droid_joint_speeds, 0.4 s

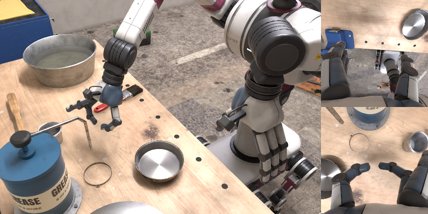R joints 140 -3 20 78 -28 -29 99, 726 -87 115, 45 9 -89, 40 -91 11, 18, tips 0 -19 129, 23 103 129, 0 17 131, -23 103 129. L joints 151 43 50 91 -54 -91 125, 542 294 268, 0 0 -100, 0 -100 0, 126, tips 0 76 145, 23 -74 147, 0 -74 147, -23 -74 147. Torso joints 177. Camera 909 526 708, -42 -64 -64, -84 55 1

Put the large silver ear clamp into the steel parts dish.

[-0.28, -0.35, -0.26, -0.34, 0.03, 0.02, 0.60, 0.86, 0.000, 0.000, 0.000, 0.000, 0.000, 0.000, 0.000, 0.000, 0.000, 0.000, 0.000, 0.000, -0.01, 0.00, 0.00, 0.01, 0.00, 0.01, 0.00, 0.00, 0.000, 0.000, 0.000, 0.000, 0.000, 0.000, 0.000, 0.000, 0.000, 0.000, 0.000, 0.000, 0.003]
